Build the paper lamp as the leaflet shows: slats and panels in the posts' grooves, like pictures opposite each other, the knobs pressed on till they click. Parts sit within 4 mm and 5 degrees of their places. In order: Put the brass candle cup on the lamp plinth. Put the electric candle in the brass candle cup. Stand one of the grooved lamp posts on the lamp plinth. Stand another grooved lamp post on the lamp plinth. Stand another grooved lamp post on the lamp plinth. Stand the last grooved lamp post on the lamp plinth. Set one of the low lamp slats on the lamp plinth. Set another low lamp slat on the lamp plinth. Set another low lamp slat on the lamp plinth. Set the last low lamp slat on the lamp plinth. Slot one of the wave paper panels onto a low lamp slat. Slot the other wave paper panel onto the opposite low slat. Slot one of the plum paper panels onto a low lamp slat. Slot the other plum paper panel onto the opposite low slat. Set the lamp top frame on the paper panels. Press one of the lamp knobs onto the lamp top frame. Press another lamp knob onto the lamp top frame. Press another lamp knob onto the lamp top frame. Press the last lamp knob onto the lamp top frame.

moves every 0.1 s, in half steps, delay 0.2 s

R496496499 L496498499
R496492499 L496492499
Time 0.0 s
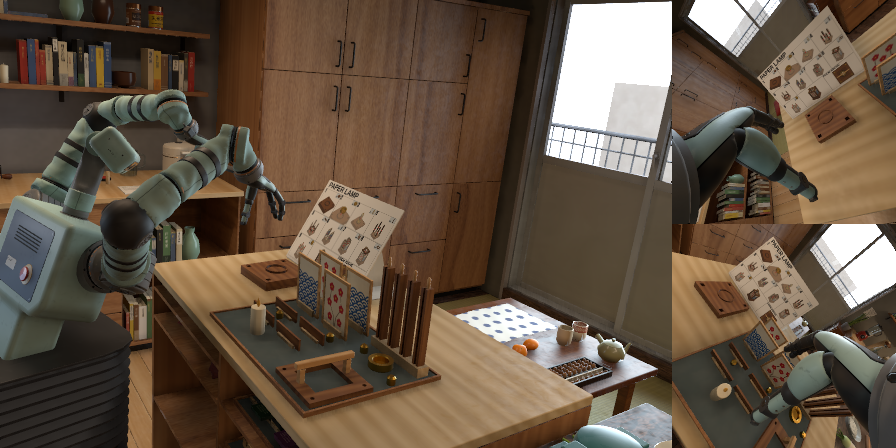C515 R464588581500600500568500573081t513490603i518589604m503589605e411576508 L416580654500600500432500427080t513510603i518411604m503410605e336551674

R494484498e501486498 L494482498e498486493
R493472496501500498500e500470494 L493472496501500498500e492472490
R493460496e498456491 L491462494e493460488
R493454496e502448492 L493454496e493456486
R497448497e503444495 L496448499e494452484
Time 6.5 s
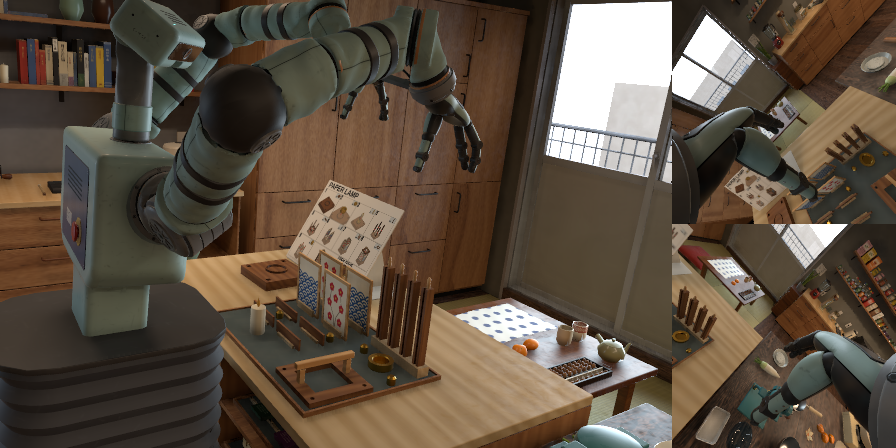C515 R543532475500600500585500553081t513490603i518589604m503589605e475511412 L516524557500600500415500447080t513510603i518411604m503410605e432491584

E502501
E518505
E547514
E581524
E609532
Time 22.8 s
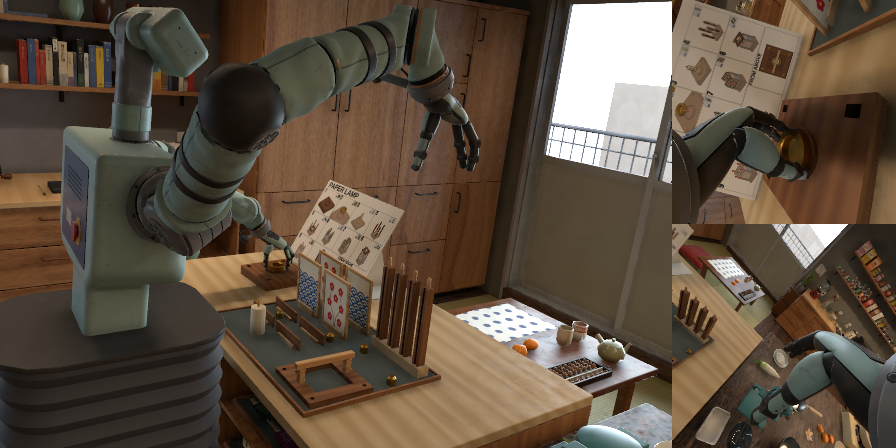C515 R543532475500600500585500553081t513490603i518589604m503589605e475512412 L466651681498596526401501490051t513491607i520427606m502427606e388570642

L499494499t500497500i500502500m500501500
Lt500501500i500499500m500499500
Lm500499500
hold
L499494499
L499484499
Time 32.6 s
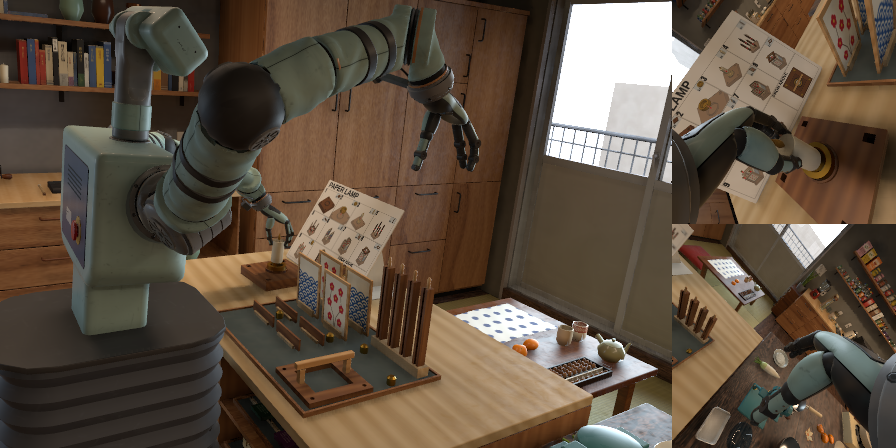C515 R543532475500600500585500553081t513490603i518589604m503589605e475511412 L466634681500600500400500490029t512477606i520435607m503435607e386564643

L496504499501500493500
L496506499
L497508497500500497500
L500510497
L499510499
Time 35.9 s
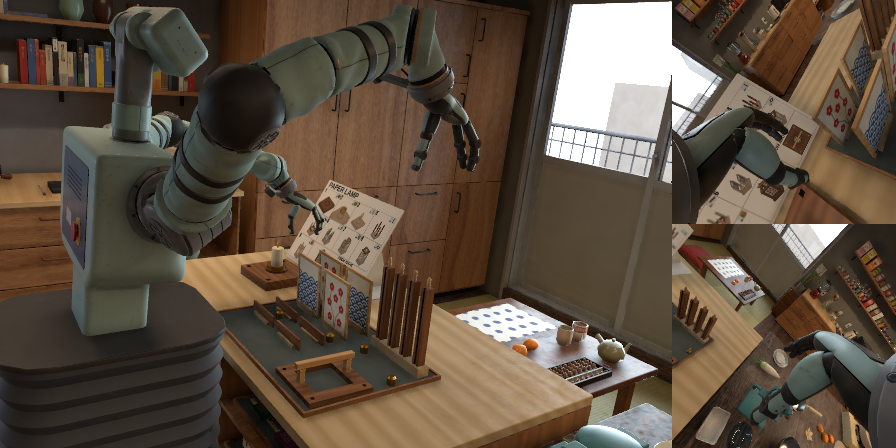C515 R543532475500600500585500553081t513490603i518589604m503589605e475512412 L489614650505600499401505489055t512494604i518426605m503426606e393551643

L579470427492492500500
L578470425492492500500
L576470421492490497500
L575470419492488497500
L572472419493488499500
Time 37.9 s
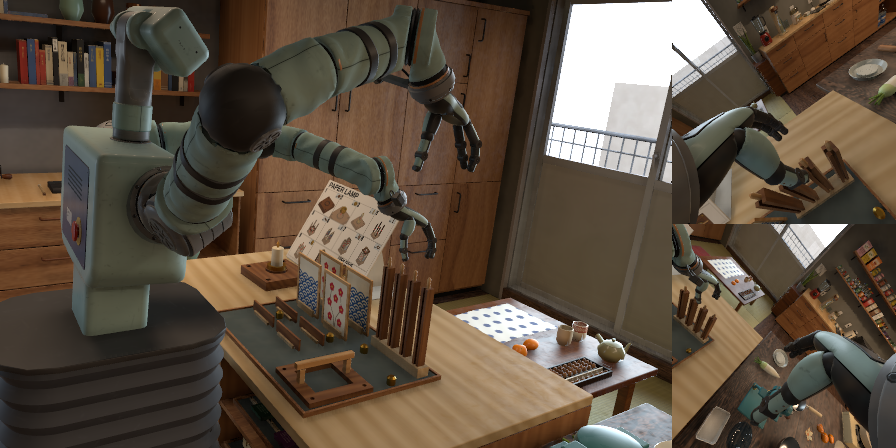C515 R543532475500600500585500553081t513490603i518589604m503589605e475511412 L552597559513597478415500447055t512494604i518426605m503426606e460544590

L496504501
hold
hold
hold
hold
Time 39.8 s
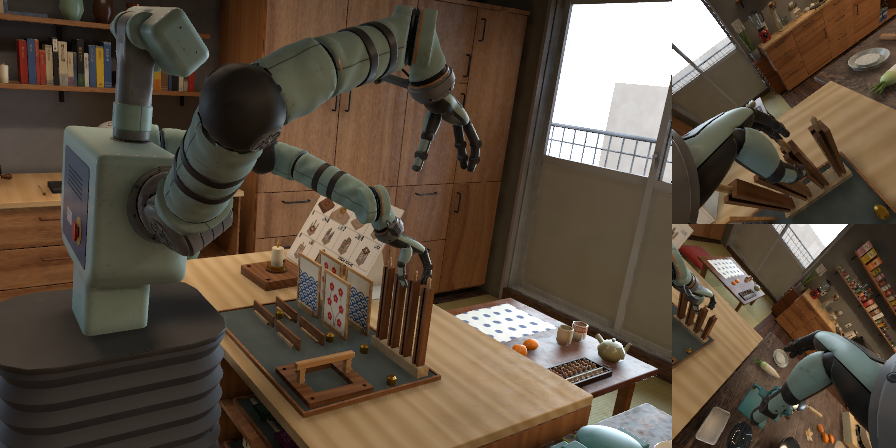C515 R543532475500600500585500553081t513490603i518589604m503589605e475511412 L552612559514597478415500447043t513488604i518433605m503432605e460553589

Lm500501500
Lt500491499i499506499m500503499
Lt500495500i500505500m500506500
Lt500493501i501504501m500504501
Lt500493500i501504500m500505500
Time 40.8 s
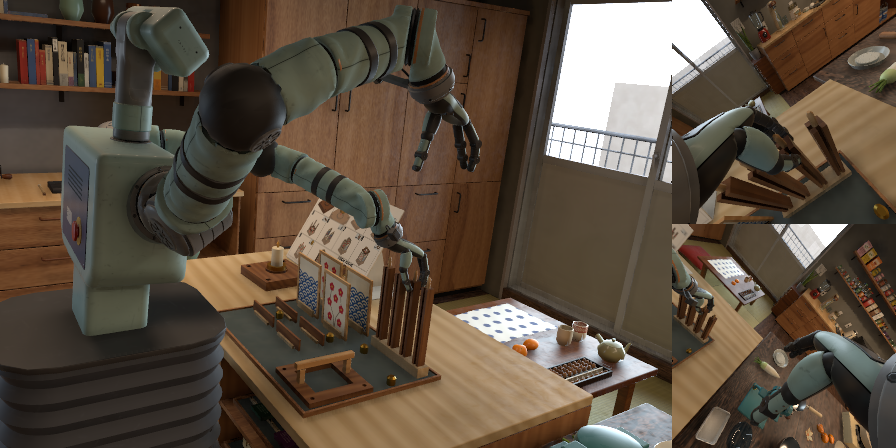C515 R543532475500600500585500553081t513490603i518589604m503589605e475511412 L552614559514597478415500447016t513474605i519445606m503445605e461554589

Lt499486496
Li500506499
Lt498486496
hold
hold
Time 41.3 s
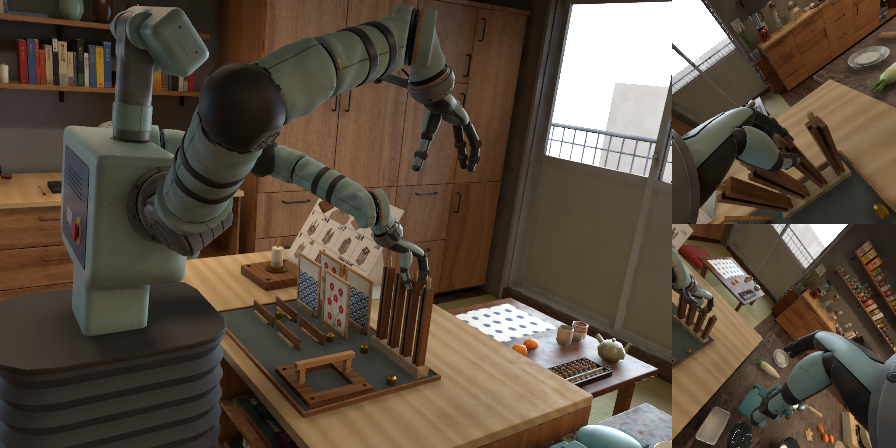C515 R543532475500600500585500553081t513490603i518589604m503589605e475511412 L552614559514597478415500447014t513473605i518445606m503446605e461554589

L497482500
L497464500
L496450501
L497442503
L504446516
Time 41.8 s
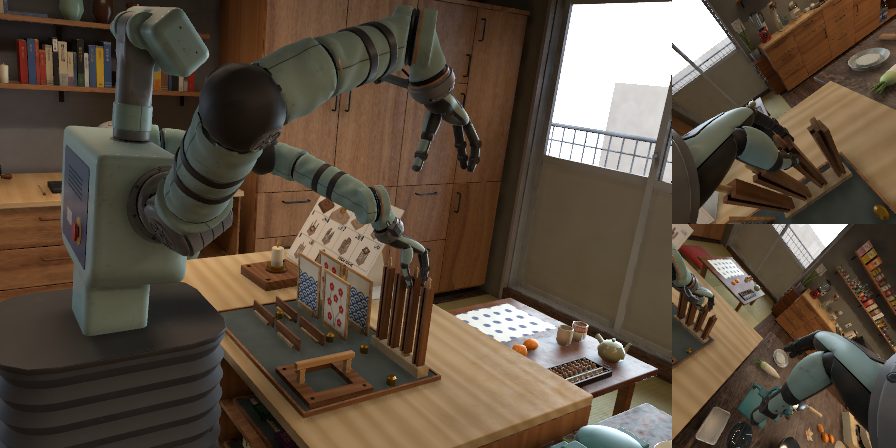C515 R543532475500600500585500553081t513490603i518589604m503589605e475511412 L552610559514597478415500447014t512473605i519445606m503446606e460552590

L511456531
L513470552
L508478574e494498517
L499484595e484498535
L484488609e474502554
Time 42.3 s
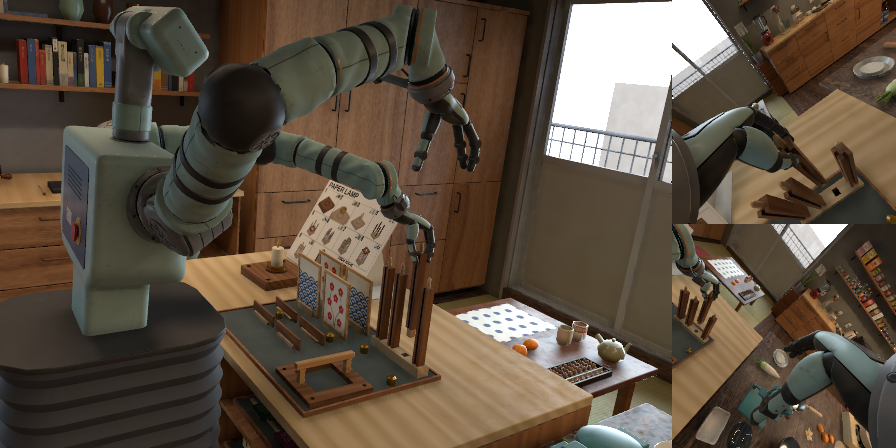C515 R543532475500600500585500553081t513490603i518589604m503589605e475511412 L555599566514597478415500447014t512473605i519445606m503446606e460548591

L467492612499498499500e466502568
L457492610499496499500e458498571
L448492606499496499500e452496571
L441496602499496499500
L436496600500496500500
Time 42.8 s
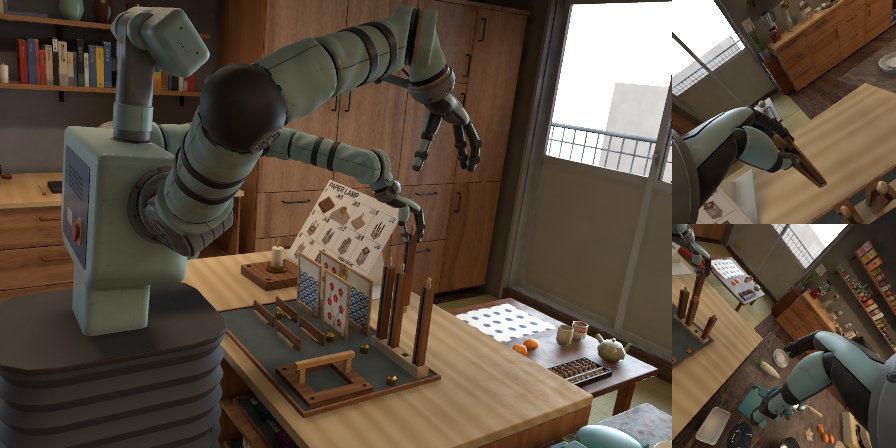C515 R543532475500600500585500553081t513490603i518589604m503589605e475512412 L551596595515596478416500446014t511473605i519445606m503446606e452547608

L433496598499496501500
L429494593499496501500
L425496592
L422496592500498500500e431494544
L421494590
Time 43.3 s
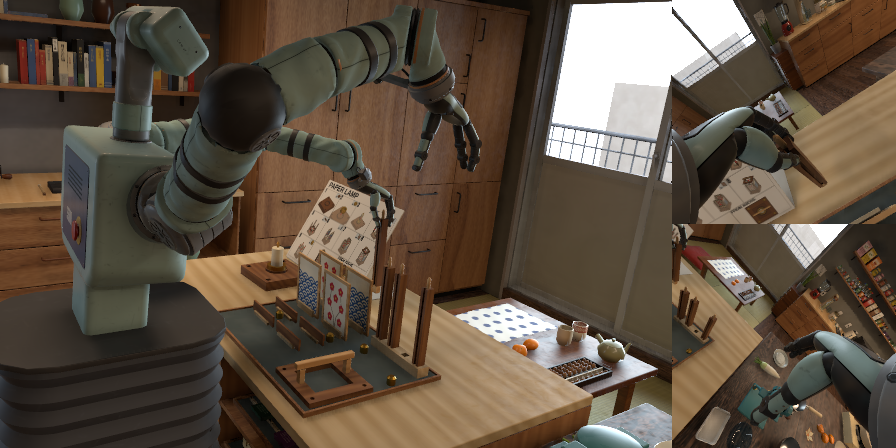C515 R543532475500600500585500553081t513490603i518589604m503589605e475511411 L535596623516596478418501443014t511473605i519445606m503446606e435546627

L419496586501498501500
L418496585
L418498585500500503500
L418498582
L418500579
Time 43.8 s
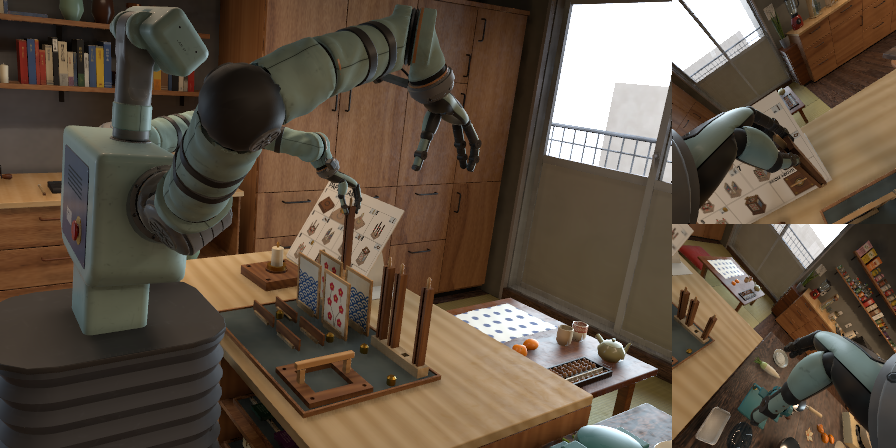C515 R543532475500600500585500553081t513490603i518589604m503589605e475511412 L515595648516596479419501441014t511473605i519445606m503446606e414546638

L419504578
L429510571
L442518558
L458528542
L473534527e492512500
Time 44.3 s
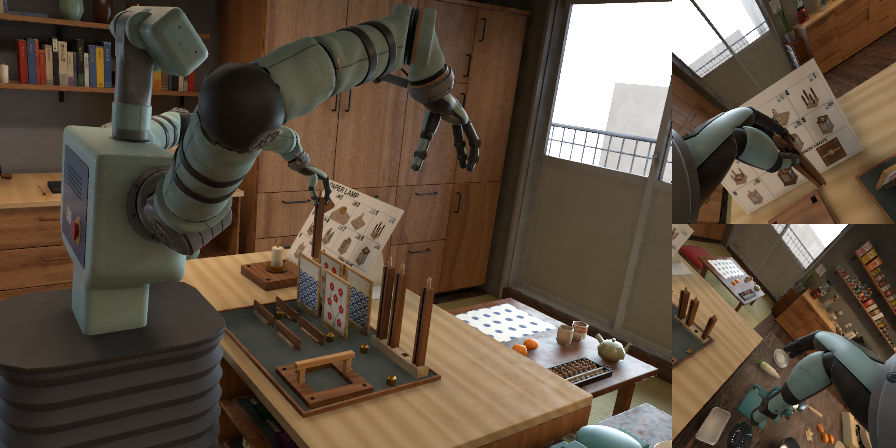C515 R543532475500600500585500553081t513490603i518589604m503589605e475511412 L494597671516596479419500442014t511473605i519445606m503446606e399548643

L487530513
L494520503
L497510500
L499504499
hold
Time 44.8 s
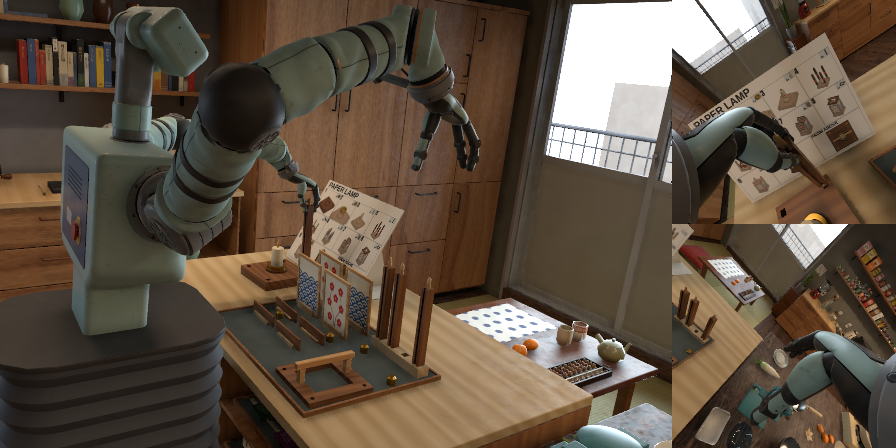C515 R543532476500600500585500553081t513490603i518589604m503589605e475512412 L488606678515596479419500442014t511473605i519445606m503446606e396552643

hold
hold
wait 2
L501496496
hold
hold
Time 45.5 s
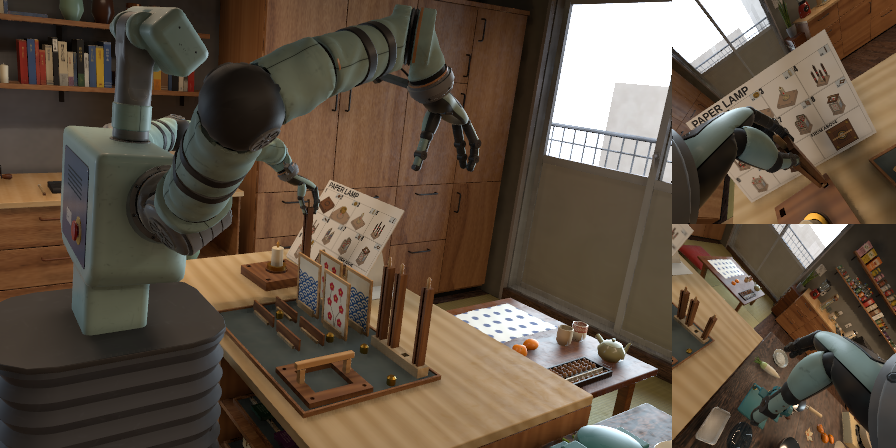C515 R543532475500600500585500553081t513490603i518589604m503589605e475511412 L488607678515597479419500442014t511473605i519445606m503446606e396552643

L497496497
hold
hold
L497498497
L497500497
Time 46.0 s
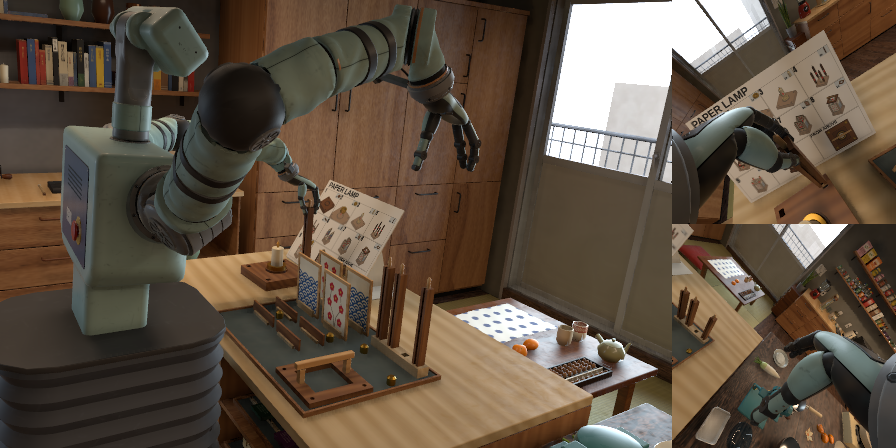C515 R543532475500600500585500553081t513490603i518589604m503589605e475511412 L488607678515597479419500442014t511473605i519445606m503446606e396552643

L497500497
L497500497
L497504497
L497506497
L499508499
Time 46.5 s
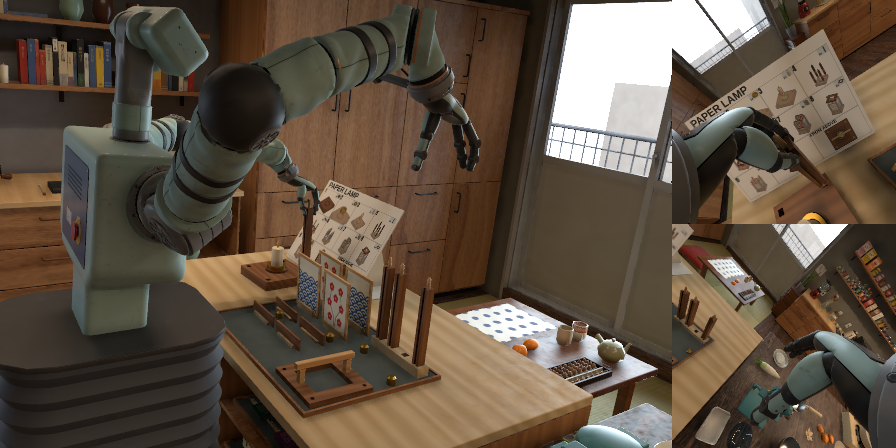C515 R543532475500600500585500553081t513490603i518589604m503589605e475511412 L488607678515597479419500442014t511473605i519445606m503446606e396552643

L499510499
L499512499500502500500
L499512499
L499510499500502500500
L497508500
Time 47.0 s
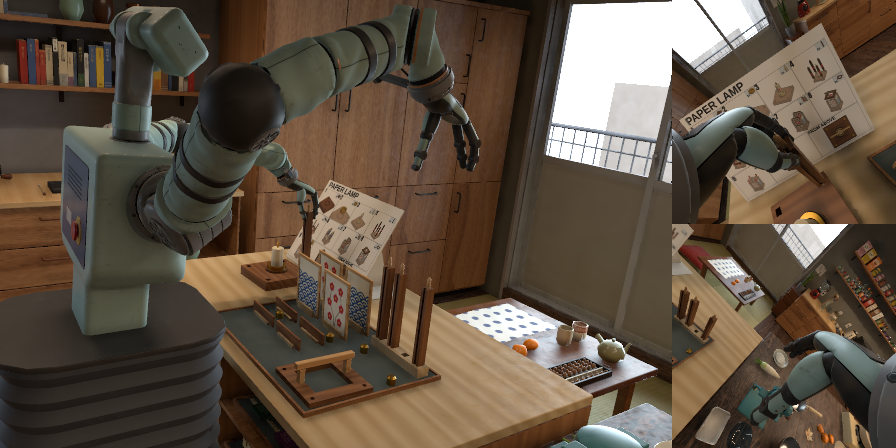C515 R543532475500600500585500553081t513490603i518589604m503589605e475511412 L488611677515597479418500442014t511473605i519445606m503446606e396554643

L497506500500502500500
L499504499
hold
hold
L499496499t500490497i500504499m500505498
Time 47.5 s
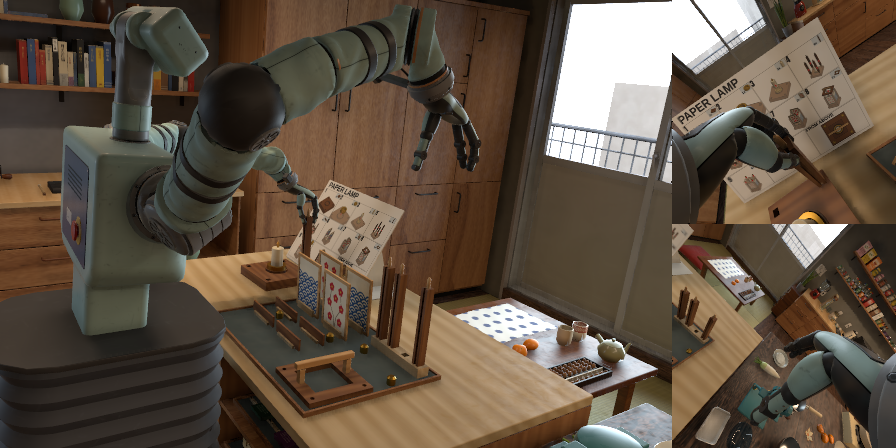C515 R543532475500600500585500553081t513490603i518589604m503589605e475512412 L488614678515596478417500444014t511473605i519445606m503446606e397556643

L499494499t500496499i500501499m500502499
Lt500501500i500499500m500499500
Lt500501500i500499500m500499500
Lt500502500i500498500m500498500
L499494499t500502500i500497500m500498500
L499482499t500507500i500495500m500495500
L499470499t501509499i499493500m500492500
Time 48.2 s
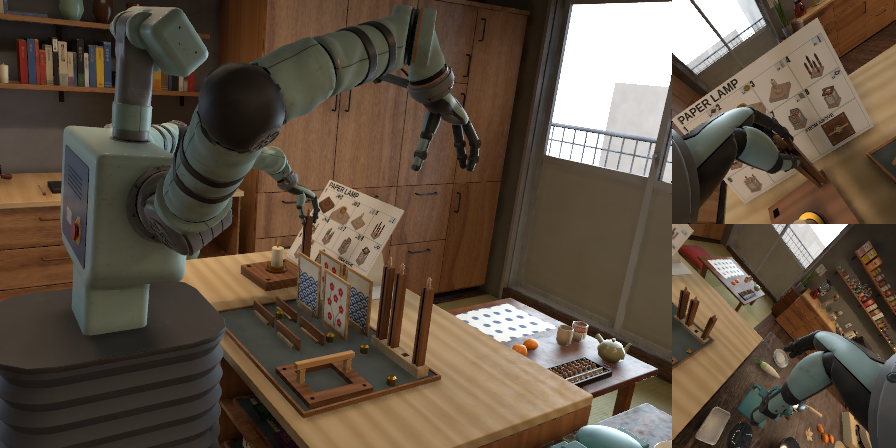C515 R543532475500600500585500553081t513490603i518589604m503589605e475512412 L488614678515597478417500443018t511475606i519444606m503444606e397556643

L499456499t501507499i499496499m501495499
L499446496i499499499m501498499
L504444490501502501500t501501500m501501500
L513446484501504501500m500501500
L530450462506510503500
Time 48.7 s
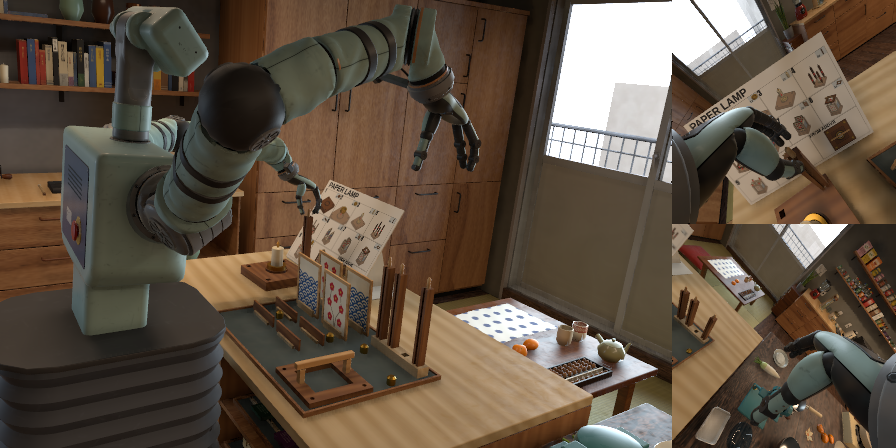C515 R543532475500600500585500553081t513490603i518589604m503589605e475511412 L488605677515597478418500443033t512483605i518438605m503437605e396552643

L548458438510520507500
L559466421514530508500e545476492
L564472408520538508500e552480490
L562478401523542509500
L561484400523542509500
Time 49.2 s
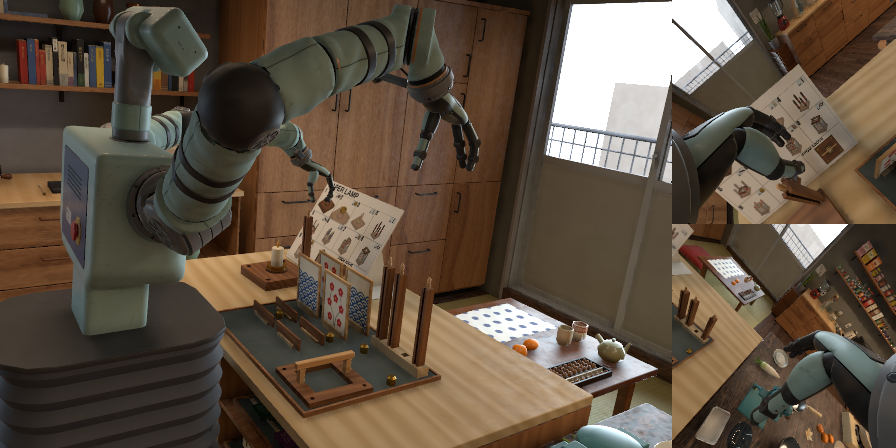C515 R543532476500600500585500553081t513490603i518589604m503589605e475512412 L498593665508598484410500456033t513484605i518438605m503438605e402546642

L559488398524542507500
L557488398524540504500
L555490397524540501500
L554492395524540499500e558492473
L551492395524540496500
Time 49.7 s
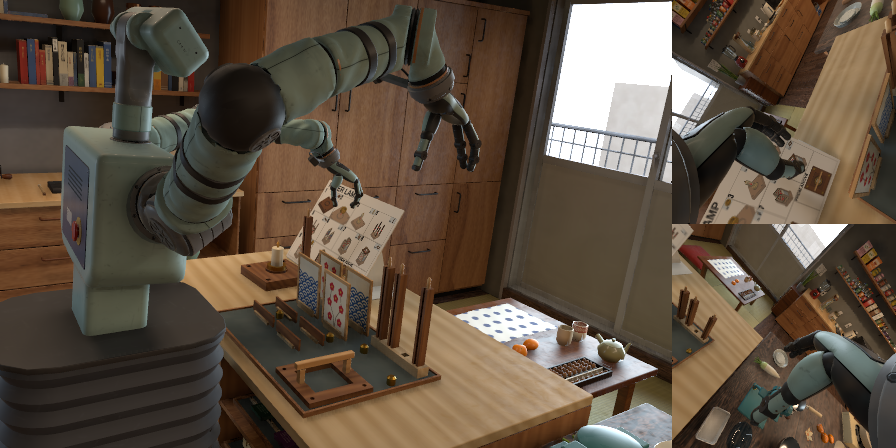C515 R543532475500600500585500553081t513490603i518589604m503589605e475512412 L514590637499600507400499495033t513484605i518438605m503438605e417544637

L550492397523538494500
L550494397523538494500
L550496397524538493500
L548498398524536490500
L547498397521536487500
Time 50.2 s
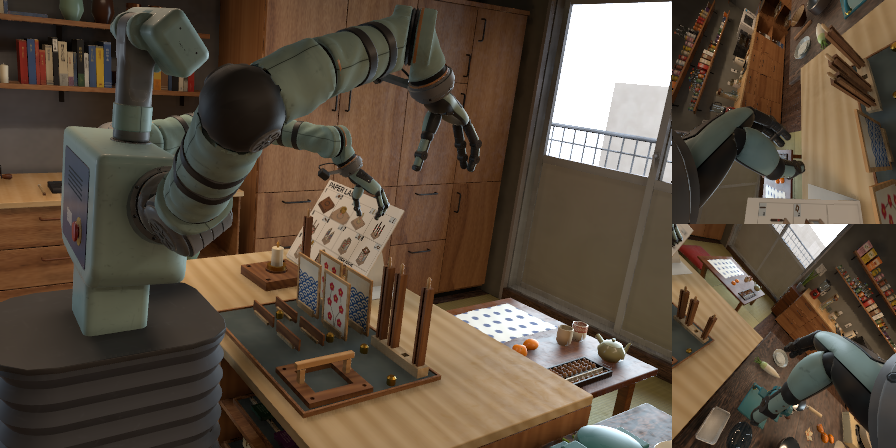C515 R543532475500600500585500553081t513490603i518589604m503589605e475512412 L528588609509595528405500532033t513484605i518438605m503438605e433543628

L545500398520536486500e551508452
L544504400520536486500
L545508398520536483500
L545512401518536482500
L544518405516534482500
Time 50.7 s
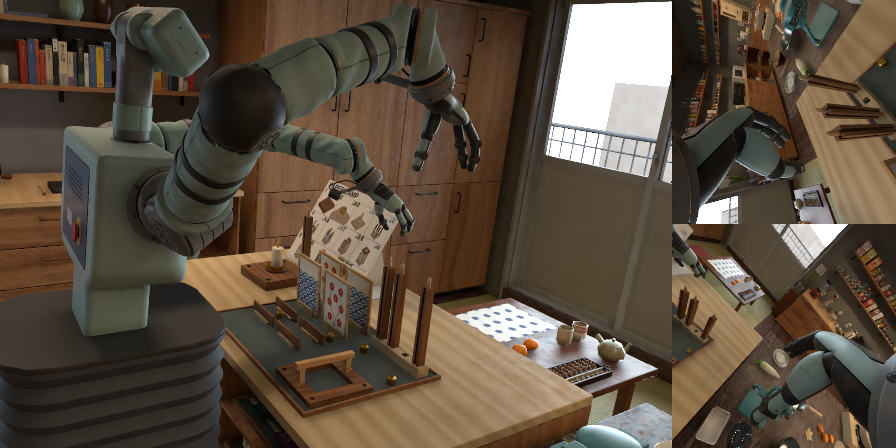C515 R543532475500600500585500553081t513490603i518589604m503589605e475512412 L542589580532586541422499562033t513484605i518438605m503438605e447545614

L541526411513530482500
L533534428510522484500
L526540443507516490500
L517542463504510493500
L507540482
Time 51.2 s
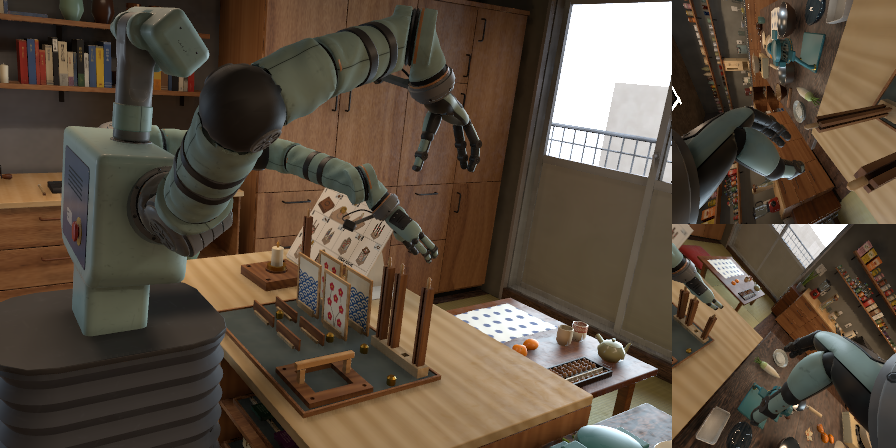C515 R543532475500600500585500553081t513490603i518589604m503589605e475511412 L554595554556573539443500582033t513484605i518438605m503438605e457553598

L500532494
L497522500
L497512503
L497504500
hold
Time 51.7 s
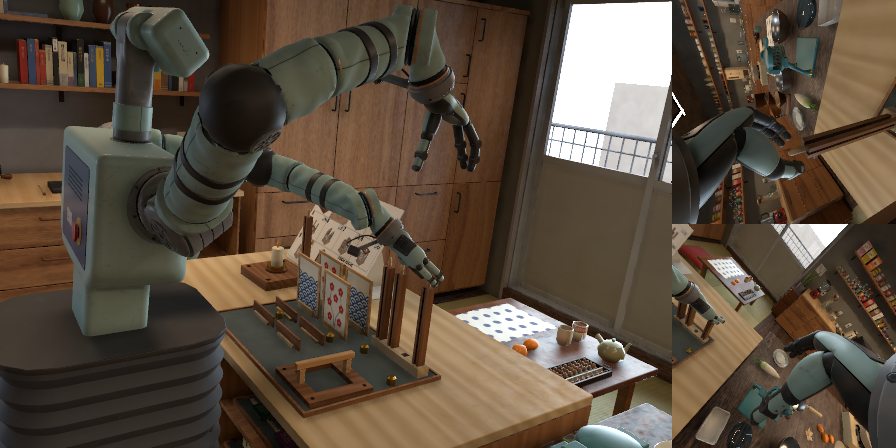C515 R543532475500600500585500553081t513490603i518589604m503589605e475511412 L557606548560571538447500585033t513484605i518438605m503438605e459560592

L496498501
hold
hold
hold
hold
L496496501
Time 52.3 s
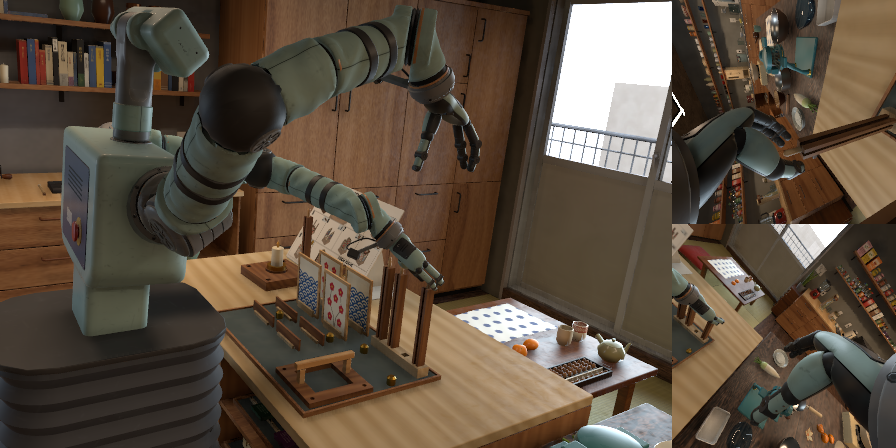C515 R543532475500600500585500553081t513490603i518589604m503589605e475511412 L557607548560571538446500584033t513484605i518438605m503438605e459561592

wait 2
L493516501e500506497
L493536501
L494544500
L497544500
L497534500
L496522501
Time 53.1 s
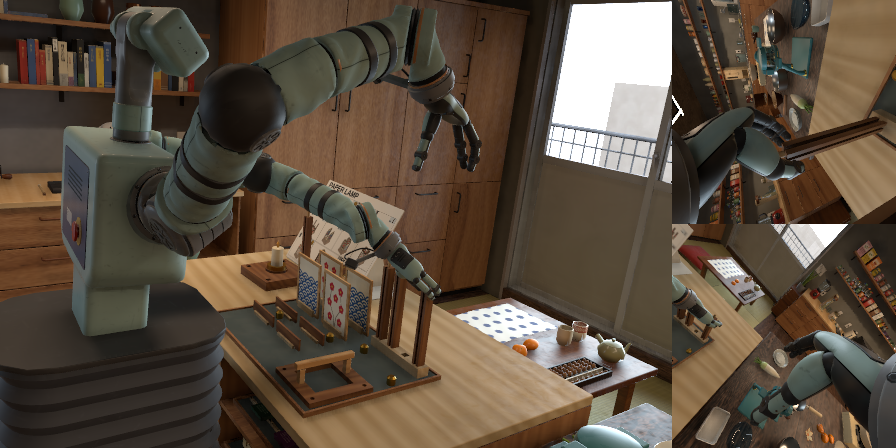C515 R543532475500600500585500553081t513490603i518589604m503589605e475511412 L557614549560571538447500584033t513484605i518438605m503438605e459565591

L496510501
hold
hold
Lt501491499i500504500m500505500
Lt500490500i501504501
Lt500491500i501504501m500505500
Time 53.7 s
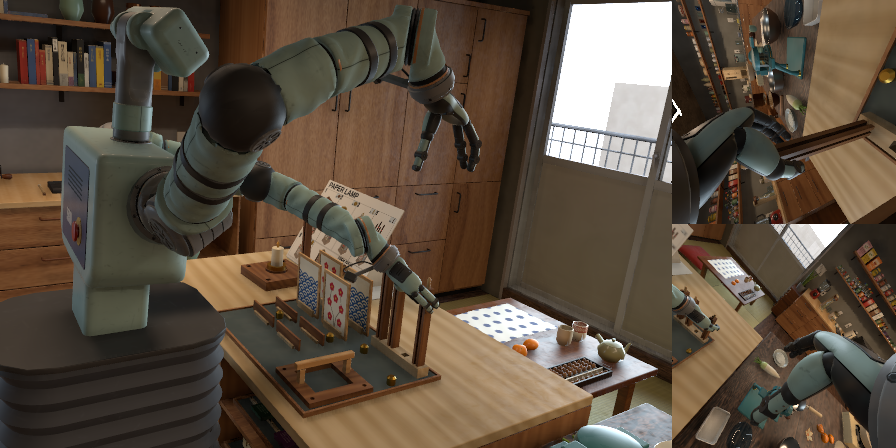C515 R543532475500600500585500553081t513490603i518589604m503589605e475511412 L557620549560571538446500584033t513484605i518438605m503438605e459569589

Lt500491499i501504500m500506499
Lt501490499i500506499m500506499
Lt501489498i500506499m500506499
Lt501487497m500506498
Lt500487496m500507498
